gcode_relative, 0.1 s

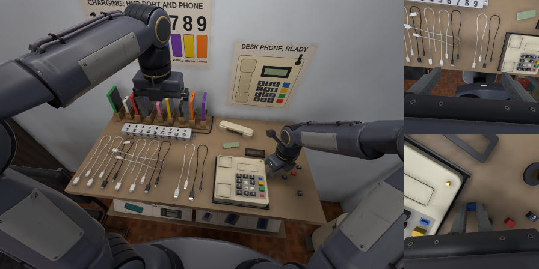R 441 -231 878, 0 0 -100, 57 -82 0, 17. L 418 156 1167, 0 0 -100, 0 -100 0, 110. Base. Camera 50 9 1511, 66 8 -75, 12 -99 0

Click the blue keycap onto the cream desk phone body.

T1 G91 G1 X-0.1 Y0.9 Z8.0 A0.0 B0.1 C-0.5 S0.0
